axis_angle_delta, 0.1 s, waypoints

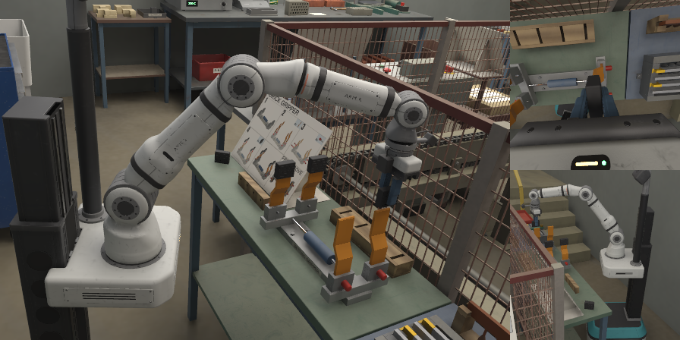R 677 -63 1094, 0 -1 -100, 40 -92 1, 21. Base. Camera 236 -1028 1657, 10 88 -46, 99 -7 9

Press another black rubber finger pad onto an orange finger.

position: -0.3 -0.1 -0.4; gripper: 0.0
base: 0.0 0.0 0.0
